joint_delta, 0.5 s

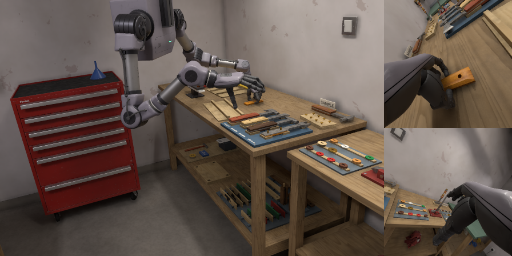R joints -5 12 136 18 -59 3, 494 -251 276, 53 18 -83, 82 13 56, 96, tips 15 -12 123, 26 105 124, 5 106 125, -16 106 122, -40 102 103. L joints -3 48 76 83 -56 -62, 405 530 2, 0 0 -100, -79 62 0, 17, tips 14 -24 108, 23 -69 109, 5 -43 66, -12 -41 58, -27 -38 54. Torso joints 600. Base. Camera 670 -1361 606, -32 88 -36, 95 31 -8

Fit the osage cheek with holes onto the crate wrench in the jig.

R500501500500500500500 L400654655583565632486t503483494i498517492m500499497r500499498l500498497 B500500500
